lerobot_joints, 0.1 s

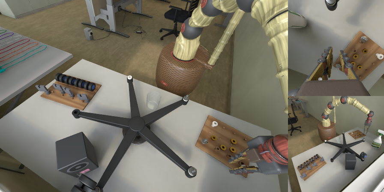R joints -49 38 19 61 0 62 92, 518 557 160, 0 0 -100, -68 -73 0, 21. Torso joints 184. Base. Camera 851 361 679, -48 -41 -78, -70 71 6
{"j1.pos": -48.8, "j2.pos": 38.1, "j3.pos": 18.9, "j4.pos": 60.8, "j5.pos": -0.2, "j6.pos": 62.0, "j7.pos": 92.0, "grip.pos": 16, "t1.pos": 183.7, "forward.pos": 0.0, "left.pos": 0.0, "turn_left.pos": 0.0}

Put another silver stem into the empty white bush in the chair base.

{"j1.pos": -53.1, "j2.pos": 39.1, "j3.pos": 19.8, "j4.pos": 60.9, "j5.pos": 0.1, "j6.pos": 60.0, "j7.pos": 96.1, "grip.pos": 16, "t1.pos": 183.7, "forward.pos": -0.1, "left.pos": 0.0, "turn_left.pos": 0.0}
